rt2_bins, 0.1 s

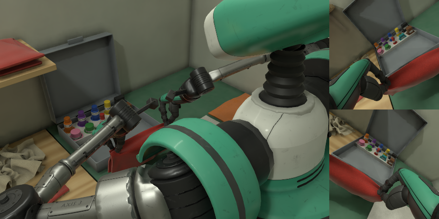R 470 -113 139, 2 9 -100, 100 2 2, 0, tips 14 43 121, 24 44 123, 7 58 123, -10 43 56, -22 41 51. L 470 88 138, 2 -8 -100, -100 -3 -2, 0, tips 13 -40 121, 22 -43 123, 7 -58 123, -10 -43 56, -22 -42 51. Base. Camera -194 457 789, 63 -53 -56, -64 -77 0

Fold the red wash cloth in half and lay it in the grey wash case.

0 137 127 127 128 128 128 255 128 128 128 128 128 128 128 128 128 128 128 128 128 128 128 137 127 127 128 128 128 255 128 128 128 128 128 128 128 128 128 128 128 128 128 128 128 128 128 128
